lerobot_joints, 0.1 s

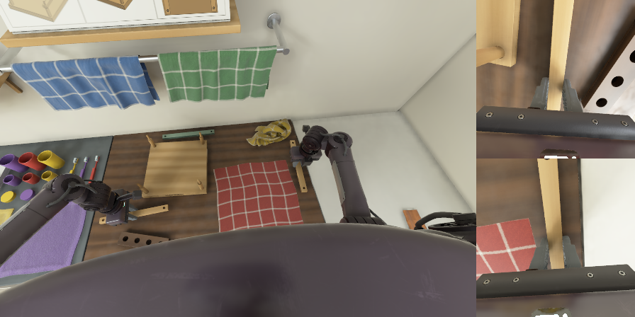R joints 10 14 10 73 -57 -75 49, 479 -324 810, 5 -1 -100, -7 -100 0, 21. L joints 5 58 -31 91 -65 -29 8, 356 360 811, 0 -6 -100, -100 -7 1, 21. Torso joints 862. Base. Head -8 60. Camera 121 -8 1555, 49 -7 -87, -14 -99 0
{"right_j1.pos": 9.8, "right_j2.pos": 14.3, "right_j3.pos": 10.2, "right_j4.pos": 72.7, "right_j5.pos": -57.3, "right_j6.pos": -75.1, "right_j7.pos": 48.6, "right_grip.pos": 19, "left_j1.pos": 4.7, "left_j2.pos": 58.4, "left_j3.pos": -31.2, "left_j4.pos": 91.0, "left_j5.pos": -64.5, "left_j6.pos": -28.8, "left_j7.pos": 7.7, "left_grip.pos": 19, "t1.pos": 861.6, "forward.pos": 0.0, "left.pos": 0.0, "turn_left.pos": 0.0, "pan.pos": -7.9, "tilt.pos": 60.1}

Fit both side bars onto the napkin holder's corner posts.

{"right_j1.pos": 10.1, "right_j2.pos": 15.1, "right_j3.pos": 9.4, "right_j4.pos": 72.3, "right_j5.pos": -58.7, "right_j6.pos": -74.3, "right_j7.pos": 50.6, "right_grip.pos": 15, "left_j1.pos": 4.7, "left_j2.pos": 58.4, "left_j3.pos": -31.2, "left_j4.pos": 91.0, "left_j5.pos": -64.5, "left_j6.pos": -28.8, "left_j7.pos": 7.7, "left_grip.pos": 15, "t1.pos": 861.5, "forward.pos": 0.1, "left.pos": 0.0, "turn_left.pos": 0.0, "pan.pos": -7.9, "tilt.pos": 60.1}
